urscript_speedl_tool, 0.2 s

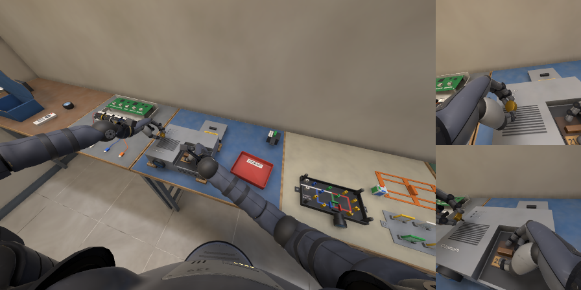R -138 553 398, -66 72 22, 32 0 95, 16, tips 15 25 125, 15 68 126, 6 44 75, -10 40 66, -22 39 59. L -265 491 472, 51 85 10, -6 15 -99, 17, tips 13 -31 124, 23 -63 125, 5 -62 125, -10 -43 55, -22 -42 51. Base. Head 4 50. Camera 631, 0 77 64, 100 0 0

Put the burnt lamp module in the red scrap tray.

speedl(in_tool([-0.001, -0.003, 0.001, 0.00, 0.00, 0.00]), a=5) # right
rq_move(229) # right
set_thumb([0.000, 0.026, 0.000]) # right
set_index([-0.001, -0.032, 0.000]) # right
set_middle([0.000, 0.000, 0.000]) # right
set_ring([0.000, 0.000, 0.000]) # right
set_little([0.000, 0.000, 0.000]) # right
speedl(in_tool([0.000, 0.000, 0.000, 0.00, 0.00, 0.00]), a=5) # left
rq_move(250) # left
set_thumb([0.000, 0.000, 0.000]) # left
set_index([0.000, 0.000, 0.000]) # left
set_middle([0.000, 0.000, 0.000]) # left
set_ring([0.000, 0.000, 0.000]) # left
set_little([0.000, 0.000, 0.000]) # left
set_base([0.000, 0.000, 0.00])
set_head([0.00, 0.00])
